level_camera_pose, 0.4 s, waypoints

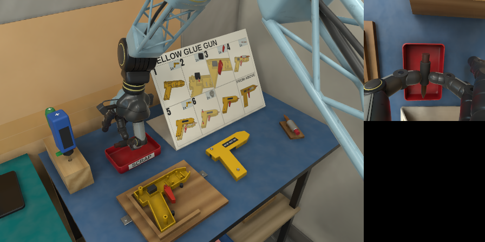R -166 591 680, -19 98 -7, -58 -5 81, 12, tips 0 -18 157, 30 95 176, 0 18 160, -30 95 176. Camera 1407, 0 60 80, 100 1 0
R458648420481598493442495581012t500500500i500500500m500500500r500500500

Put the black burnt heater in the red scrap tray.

R458648420481598493442494581000t500505497m500491496
